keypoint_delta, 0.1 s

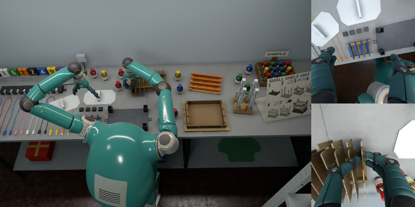R -250 1476 1167, -5 100 -1, -100 -6 -8, 9, tips 0 -13 146, 12 12 146, -12 12 146. L -492 1303 983, 0 100 0, 96 0 -26, 126, tips 0 75 145, 12 -74 147, -12 -74 147. Base. Camera 1551, -4 82 57, 100 5 0

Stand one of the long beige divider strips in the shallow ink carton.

R500506499505501501496500501t500500500i500500501m500500501 L500500500 B500500500
